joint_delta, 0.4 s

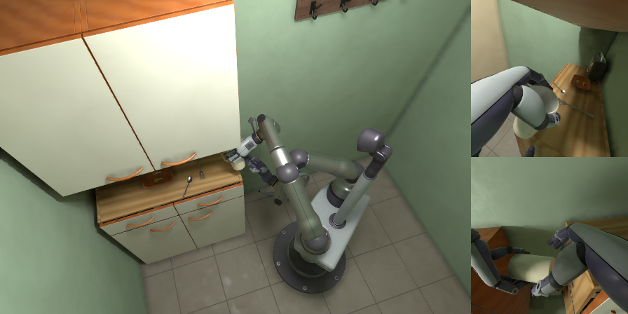R joints -46 67 118 41 -109 112, 506 53 996, 66 47 59, 72 -62 -32, 97, tips 17 -6 137, 28 108 138, 5 109 138, -17 109 134. L joints -37 45 63 106 -92 -29, 599 81 1080, 67 13 -73, 10 -99 -9, 53, tips 17 -24 136, 26 -93 138, 6 -94 137, -16 -100 134. Camera 32 741 2414, 33 -41 -85, -82 -58 -4

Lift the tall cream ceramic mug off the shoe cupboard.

R513489427454545470482t500509501i500495500m500495500r500498500 L500500498501499498485t501480495i499511499m500507499r500503500
